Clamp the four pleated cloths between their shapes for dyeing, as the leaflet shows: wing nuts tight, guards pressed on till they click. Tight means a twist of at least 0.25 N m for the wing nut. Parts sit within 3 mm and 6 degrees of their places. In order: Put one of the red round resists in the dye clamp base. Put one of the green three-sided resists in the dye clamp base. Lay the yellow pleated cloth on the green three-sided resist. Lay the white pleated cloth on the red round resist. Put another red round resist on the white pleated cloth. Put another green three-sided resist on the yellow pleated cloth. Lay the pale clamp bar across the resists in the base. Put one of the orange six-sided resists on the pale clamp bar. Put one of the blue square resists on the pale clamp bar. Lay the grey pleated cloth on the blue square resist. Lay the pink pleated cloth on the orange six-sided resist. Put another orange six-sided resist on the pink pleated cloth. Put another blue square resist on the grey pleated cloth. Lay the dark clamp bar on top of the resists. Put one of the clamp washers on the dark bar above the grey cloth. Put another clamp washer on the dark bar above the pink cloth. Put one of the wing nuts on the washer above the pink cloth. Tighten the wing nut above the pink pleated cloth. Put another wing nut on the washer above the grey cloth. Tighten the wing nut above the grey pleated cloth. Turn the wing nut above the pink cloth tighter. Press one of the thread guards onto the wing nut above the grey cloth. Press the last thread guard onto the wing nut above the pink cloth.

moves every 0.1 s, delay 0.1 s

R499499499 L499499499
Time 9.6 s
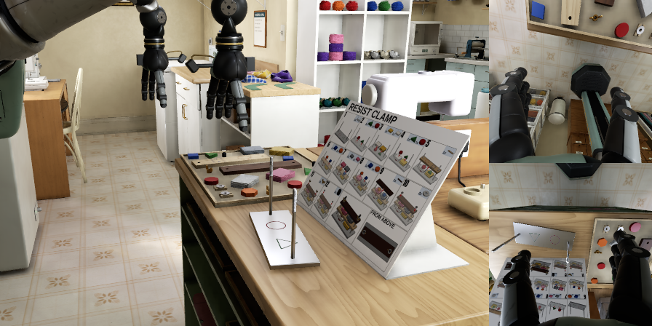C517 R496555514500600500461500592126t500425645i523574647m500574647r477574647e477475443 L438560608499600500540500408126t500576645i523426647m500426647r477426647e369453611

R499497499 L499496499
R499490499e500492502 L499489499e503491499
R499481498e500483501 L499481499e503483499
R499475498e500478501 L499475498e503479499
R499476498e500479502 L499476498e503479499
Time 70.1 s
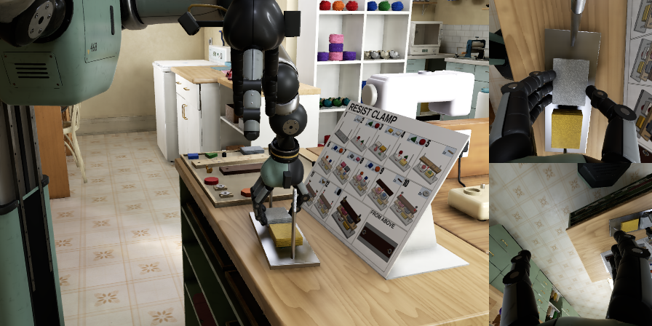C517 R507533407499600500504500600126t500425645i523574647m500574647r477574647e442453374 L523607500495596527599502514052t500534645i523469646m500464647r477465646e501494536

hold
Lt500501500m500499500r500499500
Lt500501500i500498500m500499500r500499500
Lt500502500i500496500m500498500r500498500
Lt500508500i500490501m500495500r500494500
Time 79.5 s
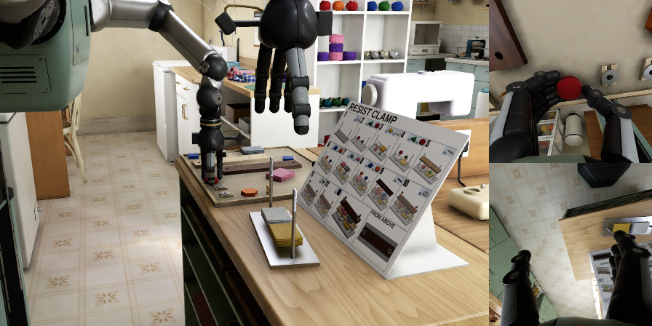C517 R519533414499600500483500599126t500425645i523574647m500574647r477574647e462453368 L480613581499600502504502400038t500526644i523476646m500470647r477477646e438499624

Li500502500r500502500
Lt500493499
L499495500r500501500
L499488500
L500475498500499500500
L502459494500497500500
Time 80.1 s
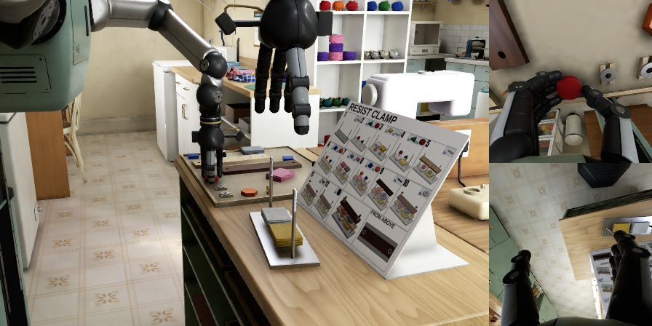C517 R519533414499600500483500599126t500425645i523574647m500574647r477574647e462453368 L480609581499600502504502400037t500526645i523478646m500471647r477479645e437496625

L507452484500494500500
L515451471500488500500e522476487
L521458460501484501500e537476478
L525466453501481501500e544471469
L527471449500479500500e546471460
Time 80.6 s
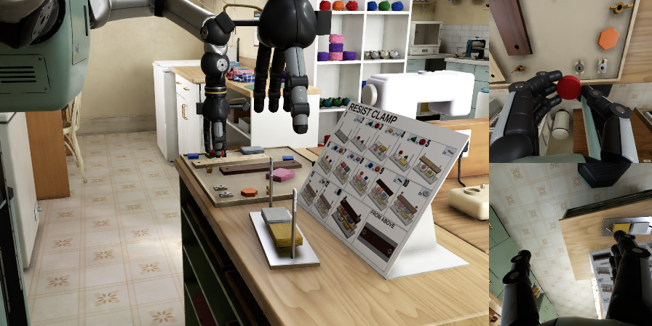C517 R518533414499600500483500599126t500425645i523574647m500574647r477574647e462453368 L487586567499600502524502403037t500526645i523479646m500471647r477479645e449484617

L528473449500478500500e542469456
L527475449500477500500e538476455
L527476448500477500500e534477452
L527479448499478500500e530482450
L528482447499477500500e528490450
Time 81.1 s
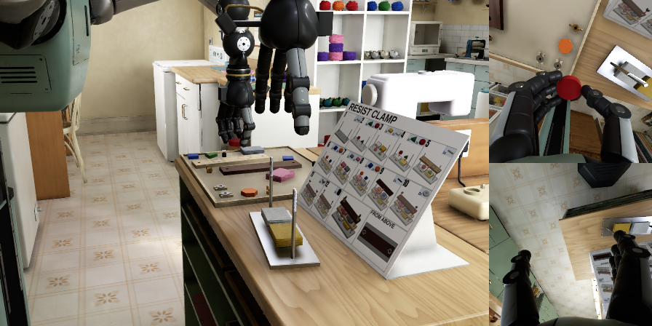C517 R519533413499600500483500599126t500425645i523574647m500574647r477574647e461453368 L504571536498600502565503424037t500526645i523479646m500471647r477479645e469470591

L528487447500477500500e526496448
L529491445500477499500e523495442
L528501447500477499500e521504443
L526513452499479499500e519516448
L518531466499485500500t500492498i500501500m500512498r500501500
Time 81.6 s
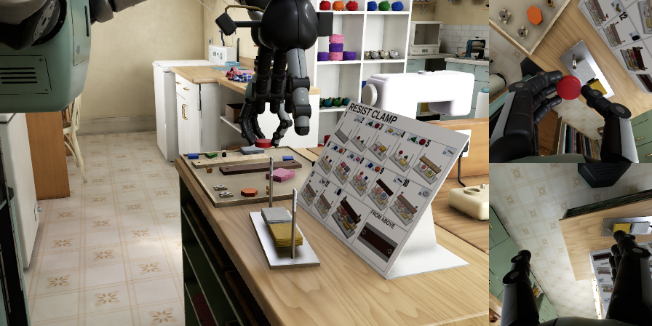C517 R519533413499600500483500599126t500425645i523574647m500574647r477574647e461453368 L519569509497600502589503454037t500526645i523479646m500471647r477479645e481471562

L508549486500493499500
L501554499
L498548503499500499500e506536497
L498536503
L498524502
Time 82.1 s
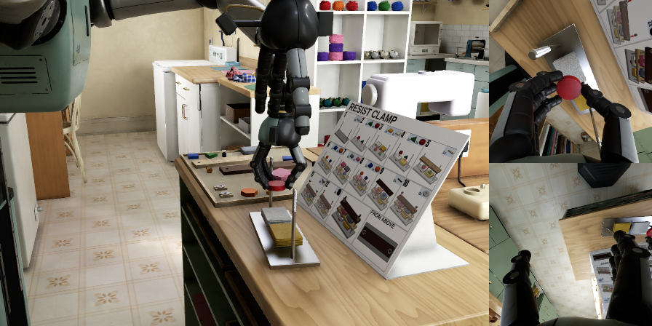C517 R519533414499600500483500599126t500425645i523574647m500574647r477574647e461453368 L522594503497600501593503463037t500525645i523479645m500471647r477479645e485489556

L499511500
L498504500t500493498
hold
hold
hold
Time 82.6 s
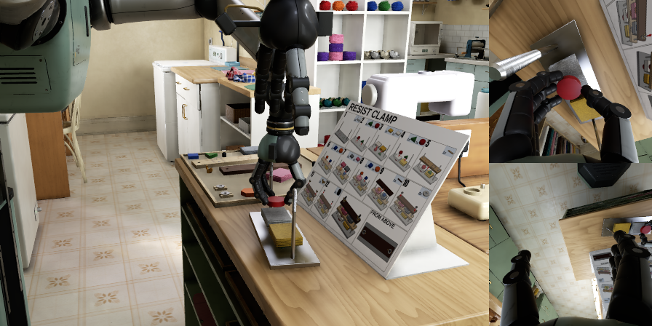C517 R519533413499600500483500599126t500425645i523574647m500574647r477574647e461453368 L522598502498600501593503463037t500525645i523479645m500471647r477479645e485491555

hold
hold
L498499501
hold
L498499502
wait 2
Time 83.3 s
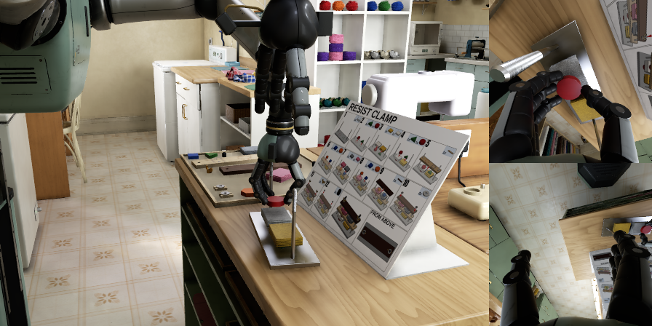C517 R519533413499600500483500599126t500425645i523574647m500574647r477574647e461453368 L522598503498600501593503463037t500525645i523479645m500471647r477479645e485490556

L500503500
L500508500
L500512500
L500511501
L499508501
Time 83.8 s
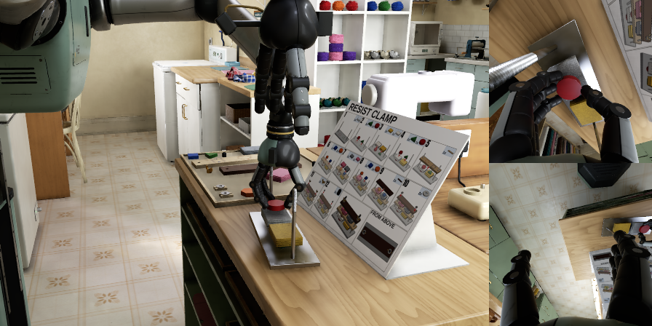C517 R519533413499600500483500599126t500425645i523574647m500574647r477574647e461453368 L522602503497600501593503463037t500525645i523479645m500471647r477479645e485494554

L499504501
hold
hold
L498500500
hold
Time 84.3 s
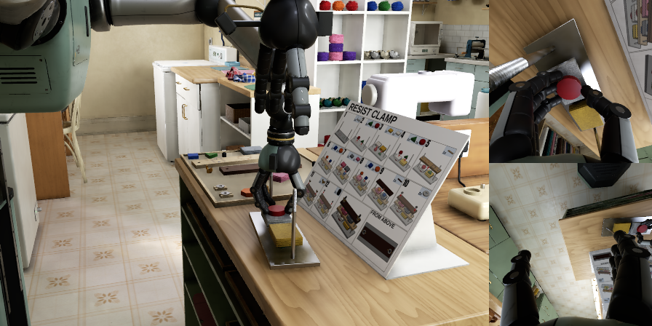C517 R519533413499600500483500599126t500425645i523574647m500574647r477574647e461453368 L523604503498600501593503463037t500525645i523479645m500471647r477479645e485494554

hold
L499499501
Lt500497499m500506499
L499498501t500501500m500501500
Li500499500m500499500r500499500
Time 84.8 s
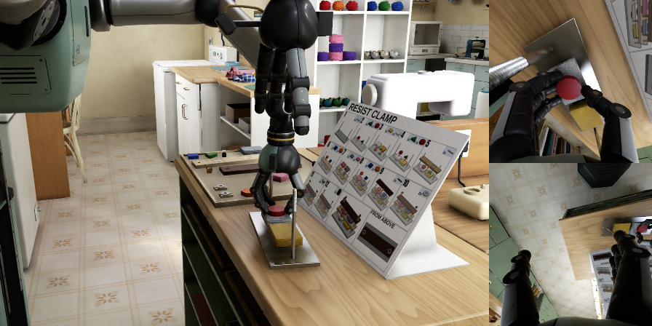C517 R519533413499600500483500599126t500425645i523574647m500574647r477574647e461453368 L522604503497600501593503463038t500526645i523479645m500470647r477479645e485494554

hold
Lt500501500i500498500m500499500r500498500
Li500498500m500499500r500498500
Lt500505500i500494500m500495500r500494500
Lt500509500i500489501m500493499r500489501
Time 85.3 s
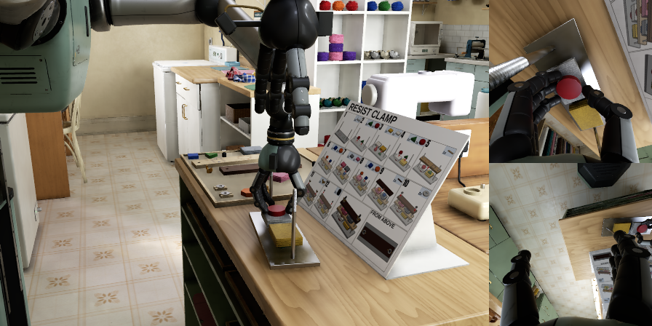C517 R519533413499600500483500599126t500425645i523574647m500574647r477574647e461453368 L523604503498600501593503463045t500529645i523476646m500467648r477476646e485494554

Lt500508500i500489501m500494499r500489501
Lm500498499
Lm500501499
L498495501t500496500i500505500m500504500r500505500
L498489501i500505500m500505500r500505500
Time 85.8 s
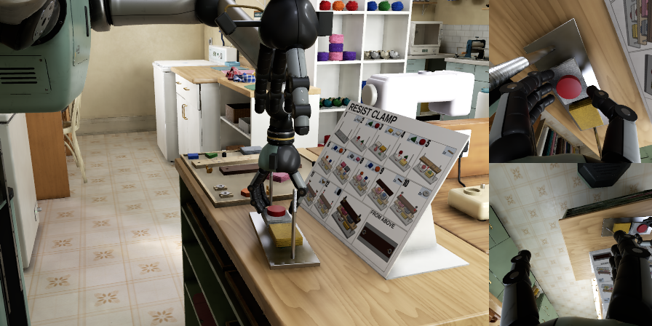C517 R519533413499600500483500599126t500425645i523574647m500574647r477574647e461453368 L522603503498600501593503463052t500534645i523468647m500465646r477468646e485494554

L499477501m500505500
L499462501t500496500i500503500m500505500r500503500
L499449501m500505500
L498443501m500501500
L496445507500497500500t500494499i500503500m500502500r500503500
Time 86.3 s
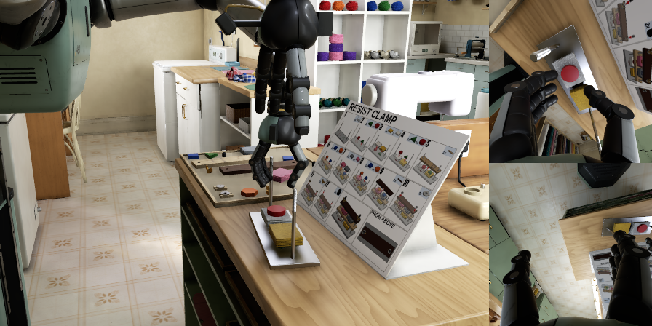C517 R519533413499600500483500599126t500425645i523574647m500574647r477574647e461453368 L523582503498600501593502463042t500530645i523472647m500471646r477472646e484481558

L492454521500492500500t500499500i500501500m500500501r500500501e489466519
L487473537500486501500m500502500r500499500e486472530
L483492551500481501500i500499500r500499500
L481506557500478500500
L481510559500477500500
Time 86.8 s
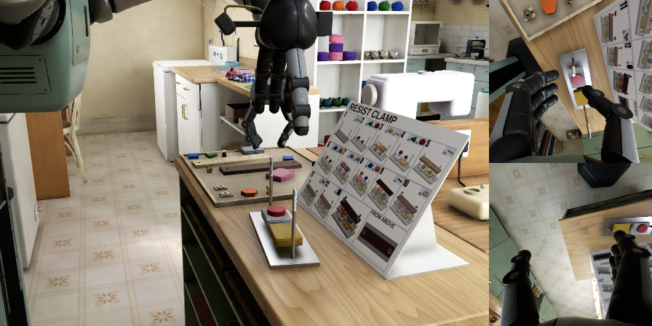C517 R519533413499600500483500599126t500425645i523574647m500574647r477574647e462453368 L516571523498600501600502490039t500528645i523473647m500472647r477473647e476471579

L481509558500478500500
L481509557500478500500e474507546
L480509557500477500500e472507542
L480509558501477500500
L481509558501477500500
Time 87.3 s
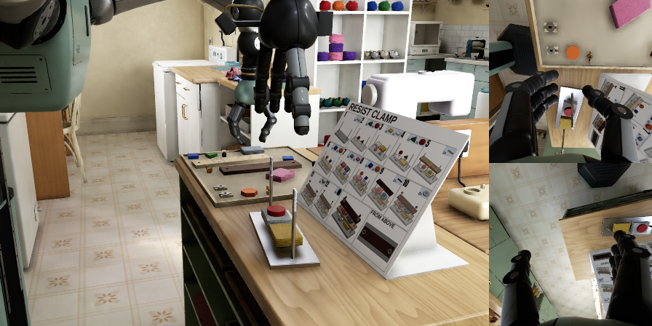C517 R519533413499600500483500599126t500425645i523574647m500574647r477574647e461453368 L507576554499600500595501532039t500528645i523473647m500472647r477473647e460476604

L480510559500477500500
L481509558500477500500
L481509557500478500500e464510527
L481509556501478500500e465508523
L481508556501477500500e464509521
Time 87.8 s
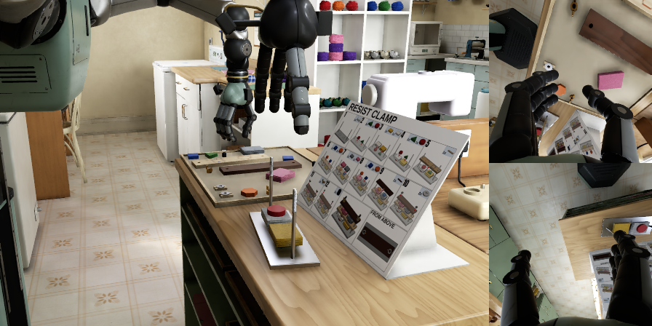C517 R519533414499600500483500599126t500425645i523574647m500574647r477574647e462453368 L497581586499600499572501569039t500529645i523473647m500472647r477473647e439482622

L481508556500477500500e466511517
L481509556500478500500e465514516
L481509557501477500500
L481509557501477500500
L482509557501478499500
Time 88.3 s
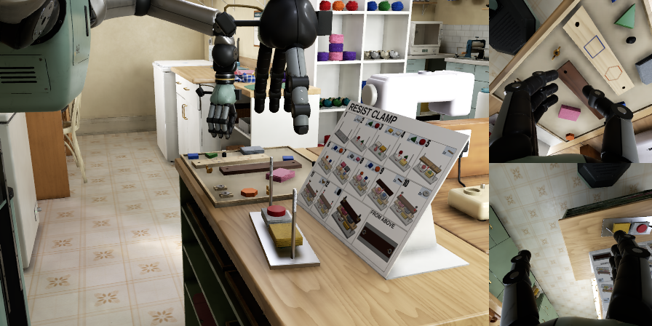C517 R519533414499600500483500599126t500425645i523574647m500574647r477574647e462453368 L487586617499600499536501593039t500529645i523473647m500472647r477473647e420489631

L481509557501478500500
L481511555501478500500
L483515551501479500500
L486521543501482500500
L490526529501488500500
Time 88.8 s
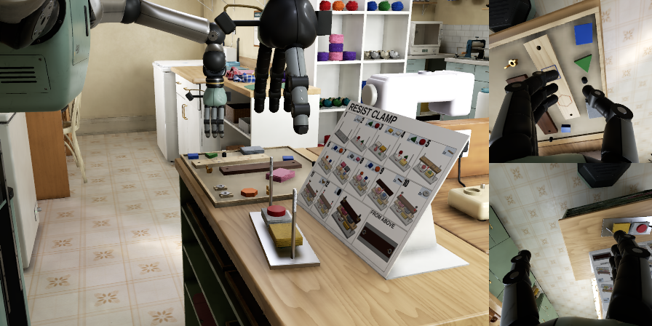C517 R518533414499600500483500599126t500425645i523574647m500574647r477574647e462453368 L478595646499600499497501600039t500529645i523473647m500472647r477473647e412494633

L494525514501494500500
L497518504
L499509500
hold
hold
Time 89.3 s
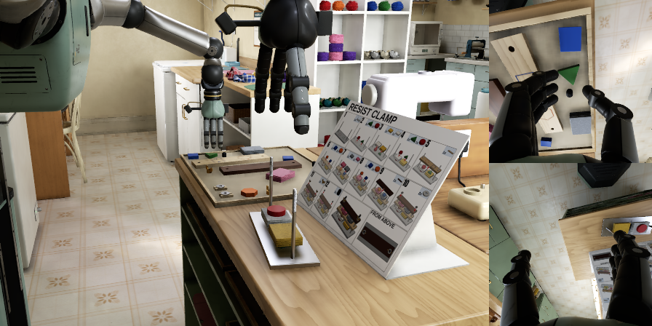C517 R519533414499600500483500599126t500425645i523574647m500574647r477574647e462453368 L477603650499600500492500600039t500529645i523473647m500472647r477473647e414496632

hold
L499499499
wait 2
L500499498
L500499497
hold
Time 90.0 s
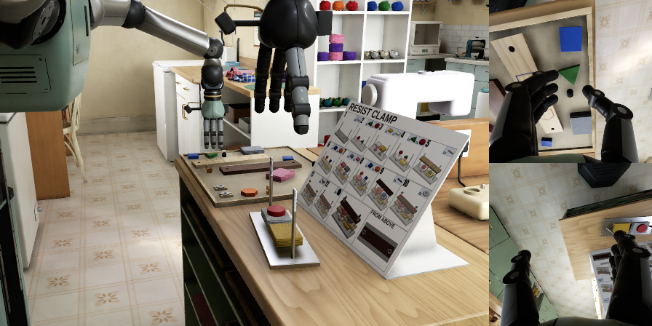C517 R519533414499600500483500599126t500425645i523574647m500574647r477574647e462453368 L477603649499600500492500600039t500529645i523473647m500472647r477473647e414496632

hold
hold
L498505500500499499500
L498512500
L498516500
L499516499
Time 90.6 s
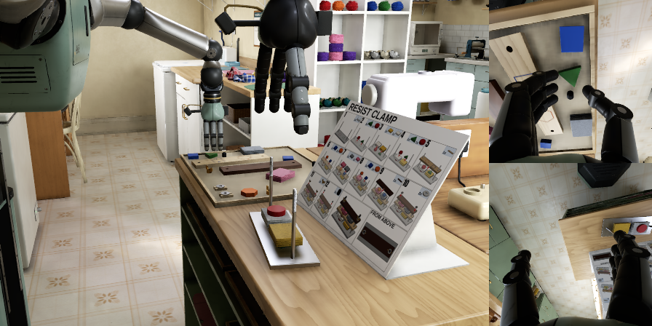C517 R519533414499600500483500599126t500425645i523574647m500574647r477574647e462453368 L477607649500600500491500600039t500529645i523473647m500472647r477473647e415498632

L499513499
L499508499
hold
hold
hold
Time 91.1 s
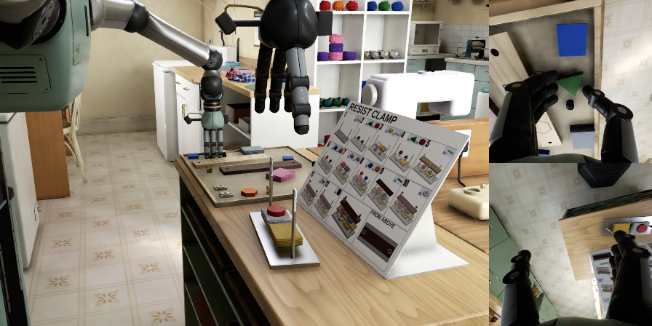C517 R519533414499600500483500599126t500425645i523574647m500574647r477574647e462453368 L477612649500600500491500600039t500529645i523473647m500472647r477473647e416499632

Lt500497500i500503500m500503500r500504500
Lt500493500i500507500m500507500r500507500
Lt500490500i500510500m500510500r500510500
Lt500499500i500501500m500501500r500501500
Lt500495499i500502499m500502499r500503499
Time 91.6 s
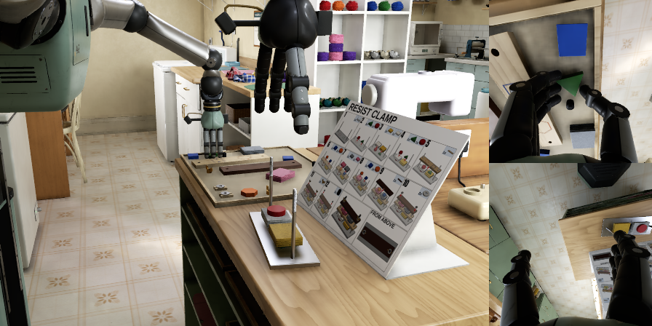C517 R519533414499600500483500599126t500425645i523574647m500574647r477574647e462453368 L477612649500600500491500600025t500522645i523480647m500479647r477480647e416499632

Lt500500501i500502500m500502500r500502500
Lt500500501i500505500m500505500r500505500
Lt500501500
Lt500499500i500501500m500501500r500501500
Lt500494498r500500499
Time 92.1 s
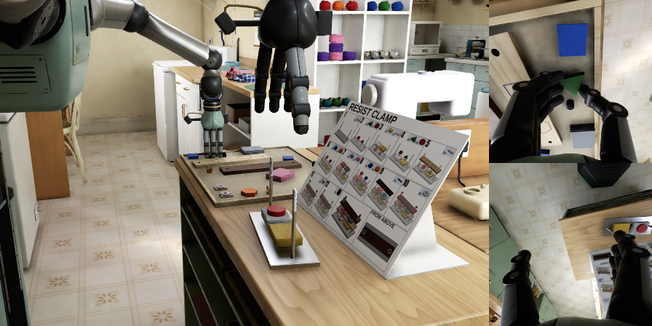C517 R519533414499600500483500599126t500425645i523574647m500574647r477574647e462453368 L477612649500600500491500600024t500523645i523482647m500482647r477483647e416499632

Lt500490497i500502499m500502499r500502499
Lt500489496i500504498m500504498r500503498
Lt500491497i500506498m500505498r500503499
Li500507498m500506498
Lr500502500
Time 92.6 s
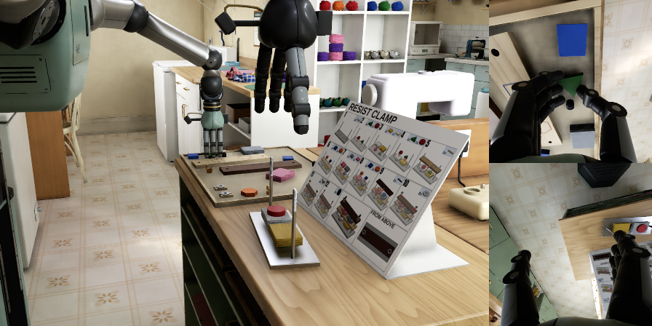C517 R519533414499600500483500599126t500425645i523574647m500574647r477574647e462453368 L477612649500600500491500600020t500519644i523482646m500481646r477487645e416499632

Lt500493498
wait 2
L499491499
L500481498
L501467494500502500500
L503455486500505500500
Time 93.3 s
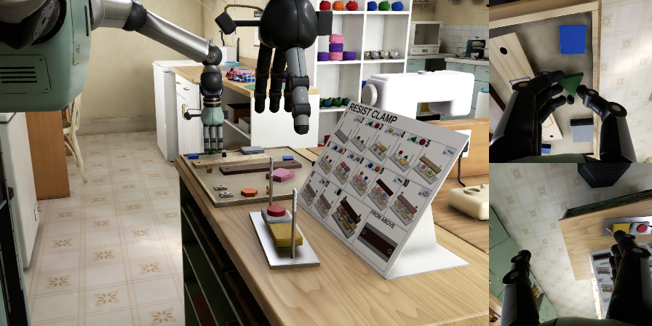C517 R519533414499600500483500599126t500425645i523574647m500574647r477574647e462453368 L477605648500600500493500600020t500519644i523482646m500481646r477487645e413497632

L507454470500511500500
L512461456500517501500
L515472446500521501500
L517480440500524500500
L516485438500525500500
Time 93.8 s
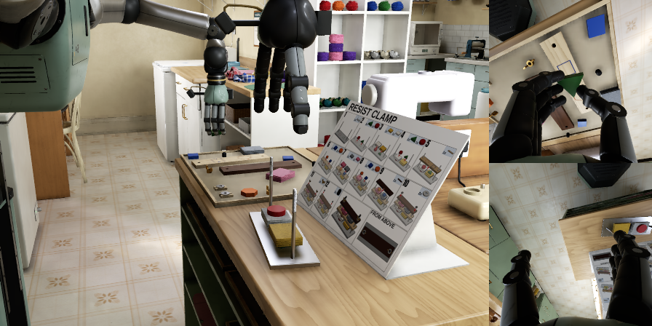C517 R519533414499600500483500599126t500425645i523574647m500574647r477574647e462453368 L484587625500600500525500597020t500519644i523482646m500481646r477487645e414493632

L516485440500524501500e530488493
L516485440500524501500e535484490
L516486440499524500500e539480485
L516486438499524500500e540481483
L516485438499524500500e542478478
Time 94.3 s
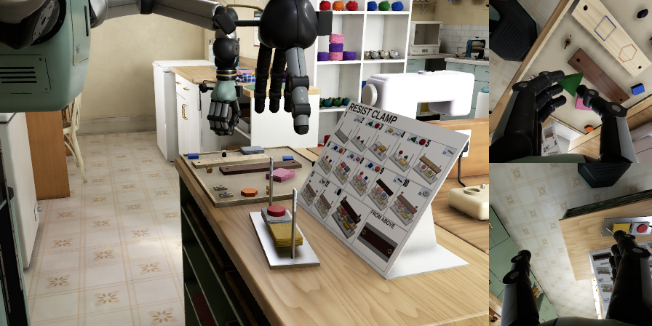C517 R519533414499600500483500599126t500425645i523574647m500574647r477574647e462453368 L493579592500600501565500576020t500519644i523482646m500481646r477487645e432484626

L516486438499525500500e544478473
L516486439500525500500e544480469
L516487440500524500500e543485466
L516488440499524500500e541488463
L516489440499524500500
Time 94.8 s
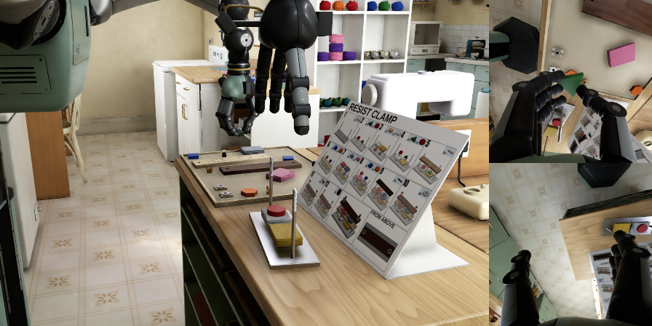C517 R519533414499600500483500599126t500425645i523574647m500574647r477574647e462453368 L502572559499600501592500539020t500519644i523482646m500481646r477487645e455474609

L516490439499525500500
L516491438500525500500
L517491438500524500500e533491448
L517493439499524500500e528492446
L516495440499525499500
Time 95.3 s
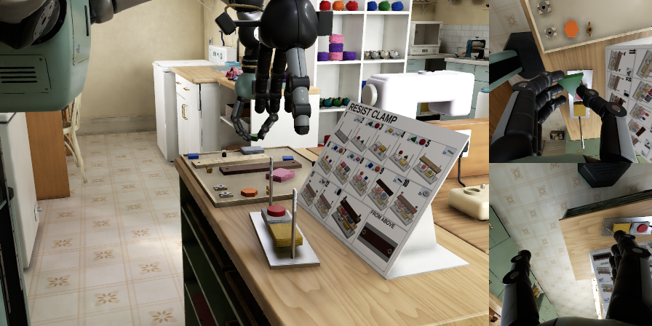C517 R519534413499600500483500599126t500425645i523574647m500574647r477574647e461453368 L511568525499600501600502493020t500519644i523482646m500481646r477487645e473469582

L516496440500525499500
L516497440500524500500
L516499439499524500500
L516501439499525499500
L514509445499523499500
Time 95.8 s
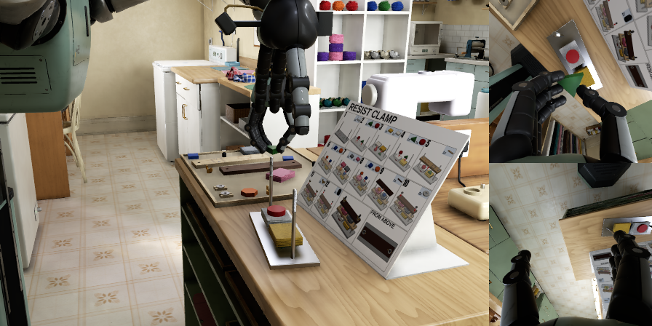C517 R519534413499600500483500599126t500425645i523574647m500574647r477574647e461453368 L521568492499600501586502449020t500519644i523482646m500481646r477487645e481470549

L512521451499520499500
L507539472500512499500
L502553491
L500552501
L499543503499500499500
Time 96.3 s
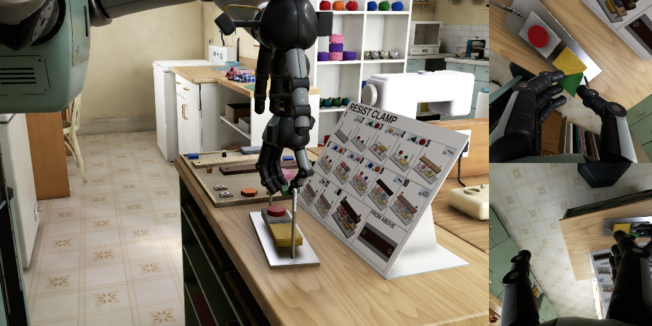C517 R519534413499600500483500599126t500425645i523574647m500574647r477574647e462453368 L524589477499600501574502433020t500519644i523482646m500481646r477487645e484484531

L498529502
L498518501
L498507500
L498502501
hold
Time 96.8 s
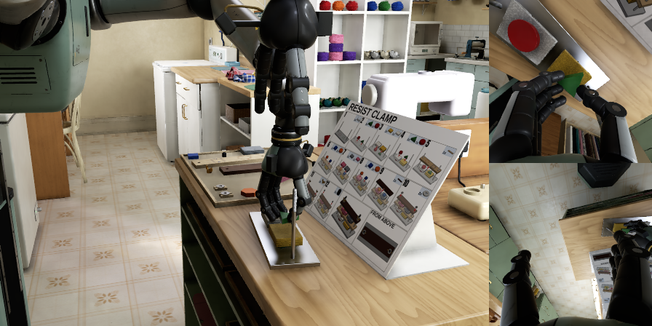C517 R519533413499600500483500599126t500425645i523574647m500574647r477574647e461453368 L524598477499600501574501433020t500519644i523482646m500481646r477487645e484490531

hold
hold
hold
L498499502t500494499m500507498
L498499503
hold
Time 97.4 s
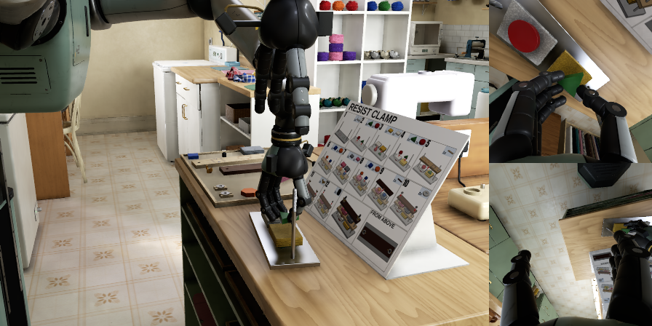C517 R519533413499600500483500599126t500425645i523574647m500574647r477574647e461453368 L524598478500600501574501433020t500519645i523482646m500481646r477487645e484490531

Lt500492498i500507498m500507498
hold
hold
L498503501500499500500
L498508501e502512499
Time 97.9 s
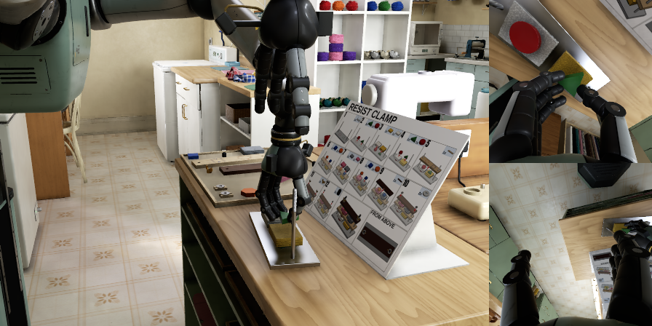C517 R519533413499600500483500599126t500425645i523574647m500574647r477574647e461453368 L524599478499600501575501433020t500519645i523483646m500482646r477487645e484491531

L498511501500499500500e501516498
L498510501e501515498
L498507501500499500500
L499504501
L499502501
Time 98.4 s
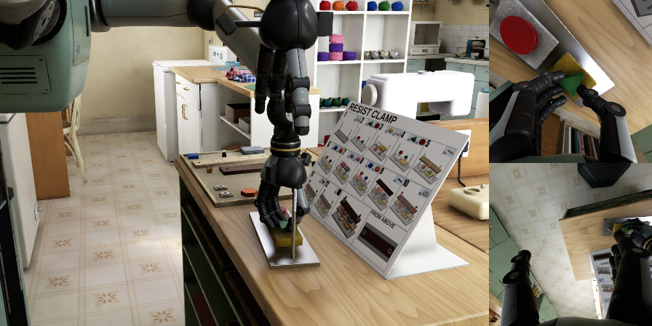C517 R519533413499600500483500599126t500425645i523574647m500574647r477574647e461453368 L524604478499600501576501435020t500519645i523483646m500482646r477487645e484496531

hold
hold
Lt500493498i500505499m500505499r500501500
Lt500497499i500502499m500502499
L498498501t500501500i500499500m500499500r500499500
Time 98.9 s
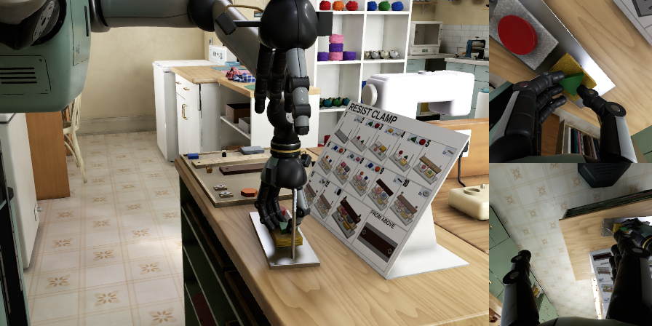C517 R519533413499600500483500599126t500425645i523574647m500574647r477574647e462453368 L524604478499600501576501435020t500519645i523482646m500481646r477488645e484497531

hold
L499499501t500501500m500499500r500498500
Lt500501500i500499500r500498500
Lt500503500i500497500m500497500r500496500
Lt500508500i500493500m500493500r500492501
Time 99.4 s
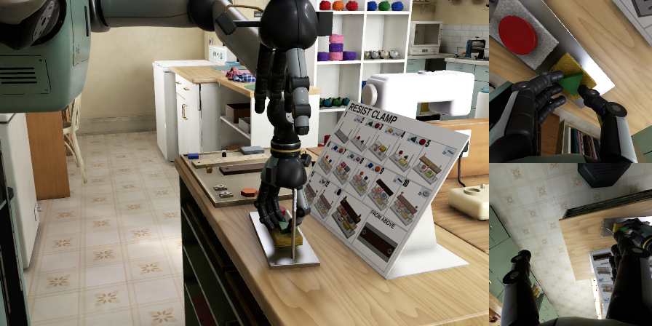C517 R519533413499600500483500599126t500425645i523574647m500574647r477574647e462453368 L524604478499600501576501435025t500521645i523480647m500479647r477485645e484496531

Lt500509499i500489499m500489499r500488501
Li500492500m500492500
Li500497500m500497500r500493501
Lr500496501
Lm500502500
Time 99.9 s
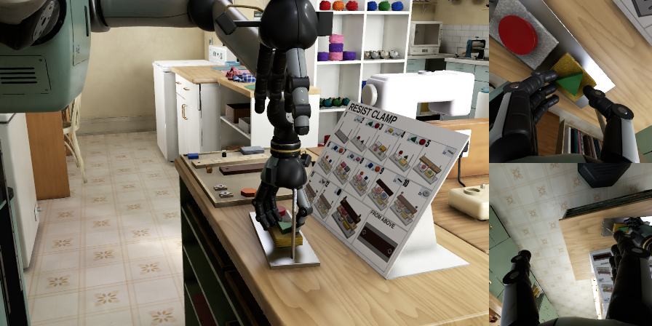C517 R519533413499600500483500599126t500425645i523574647m500574647r477574647e462453368 L524604478499600501576501435041t500530644i523472646m500472646r477472647e484496531

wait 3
L498491501t500503500i500496500m500496500r500496499
L498482501t500507500i500492500m500493500r500492499
L499467501t500510500i500489500m500490500r500489500
L498454501t500512500i500488500m500488500r500488500
L499443501t500510500i500491500
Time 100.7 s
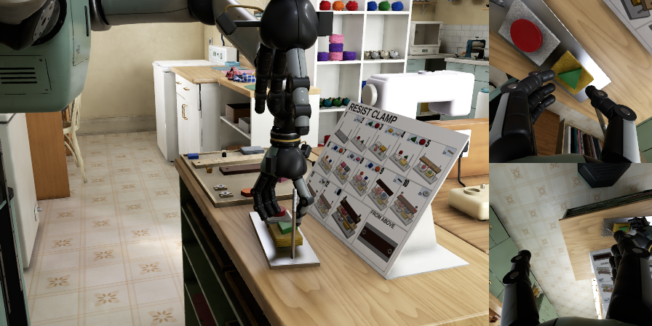C517 R519534413499600500483500599126t500425645i523574647m500574647r477574647e461453368 L524594478499600501576501435054t500536645i523464646m500465646r477464646e484488534

L498441504r500494500
L496448517500501500500r500497500
L494460533500503500500
L493478550500505501500
L491493560500505501500
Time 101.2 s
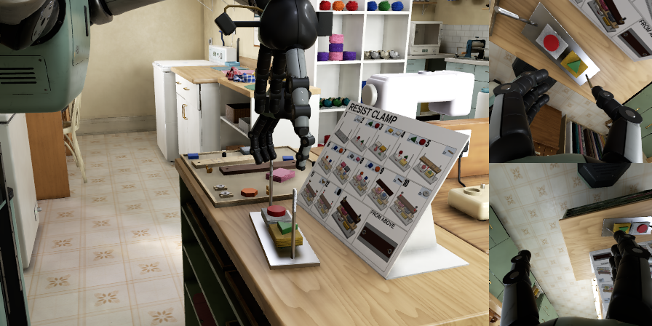C517 R519534413499600500483500599126t500425645i523574647m500574647r477574647e462453368 L523567488500600501574500432069t500544645i523457646m500458646r477457646e482472550

L491500563500505501500
L491501562500505501500e488493549
L490502561501506500500
L490504561501506500500
L491506563500505500500
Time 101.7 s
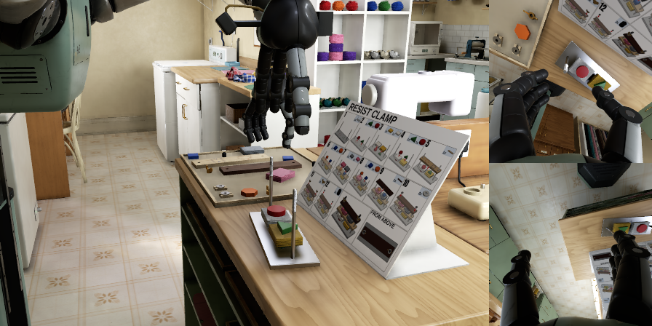C517 R519533413499600500483500599126t500425645i523574647m500574647r477574647e461453368 L518568521500600501566501425069t500544645i523457646m500458646r477457646e475469579

L491507562500505500500
L491509563500506500500
L491510562500506501500
L491511561501505501500e477502531
L491511560501505500500
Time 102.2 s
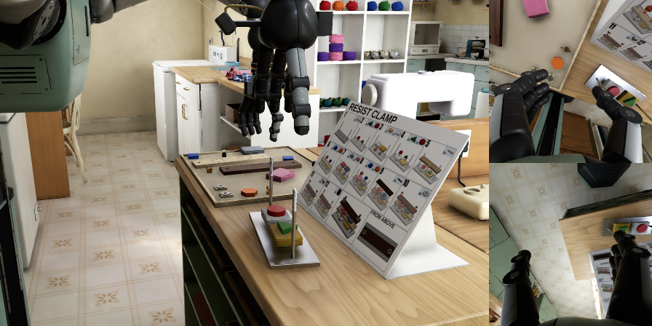C517 R519533414499600500483500599126t500425645i523574647m500574647r477574647e461453368 L514573555499600500558501418069t500544645i523457646m500458646r477457646e462470601

L491511559501505500500
L491513560500505500500e476517529
L491514561500505500500e476518527
L491515562501505500500e478519523
L492514560501505500500e480518519
